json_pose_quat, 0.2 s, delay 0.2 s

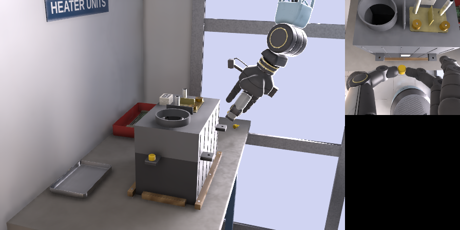R 654 -42 259, 44 -23 -87, -40 -92 5, 14, tips 0 -22 158, 30 101 173, 0 16 160, -30 101 173. Base. Camera 905 1001 651, -6 -93 -35, -100 6 2
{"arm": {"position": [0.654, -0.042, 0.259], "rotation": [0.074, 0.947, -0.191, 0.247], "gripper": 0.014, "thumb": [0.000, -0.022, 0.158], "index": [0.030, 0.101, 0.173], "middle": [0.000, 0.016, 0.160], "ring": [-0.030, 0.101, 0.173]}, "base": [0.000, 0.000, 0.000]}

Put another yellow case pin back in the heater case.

{"arm": {"position": [0.682, 0.029, 0.225], "rotation": [0.099, 0.896, -0.185, 0.392], "gripper": 0.000, "thumb": [0.000, -0.016, 0.155], "index": [0.030, 0.096, 0.176], "middle": [0.000, 0.007, 0.156], "ring": [-0.030, 0.096, 0.176]}}
